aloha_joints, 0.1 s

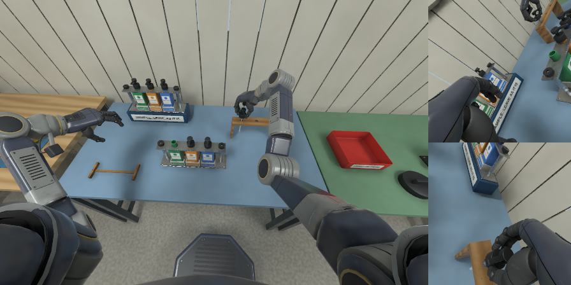R joints -8 58 16 52 15 -85 -50, 665 -101 161, 0 0 -100, 66 75 0, 24, tips 16 26 124, 24 64 125, 7 66 125, -10 41 57, -21 40 52. L joints 69 41 -25 92 71 -95 -58, 472 413 225, 34 -8 -94, -73 61 -31, 70, tips 15 -4 124, 24 -89 126, 6 -89 125, -10 -40 66, -21 -39 60. Torso joints 608. Base. Camera 109 5 661, 60 3 -80, 5 -100 0
[1.198, 0.711, -0.443, 1.603, 1.234, -1.661, -1.004, 0.73, 0.015, -0.004, 0.124, 0.024, -0.089, 0.126, 0.006, -0.089, 0.125, -0.010, -0.040, 0.066, -0.021, -0.039, 0.060, -0.148, 1.016, 0.278, 0.913, 0.255, -1.485, -0.865, 0.25, 0.016, 0.026, 0.124, 0.024, 0.064, 0.125, 0.007, 0.066, 0.125, -0.010, 0.041, 0.057, -0.021, 0.040, 0.052, 0.608, 0.000, 0.000, 0.000]

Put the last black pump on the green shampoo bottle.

[1.198, 0.711, -0.442, 1.603, 1.234, -1.661, -1.005, 0.73, 0.015, -0.004, 0.124, 0.024, -0.089, 0.126, 0.006, -0.090, 0.125, -0.010, -0.040, 0.066, -0.021, -0.039, 0.059, -0.145, 1.101, 0.262, 0.937, 0.245, -1.585, -0.815, 0.10, 0.018, 0.055, 0.113, 0.022, 0.050, 0.120, 0.006, 0.050, 0.119, -0.010, 0.041, 0.057, -0.021, 0.040, 0.052, 0.608, 0.000, 0.000, 0.000]
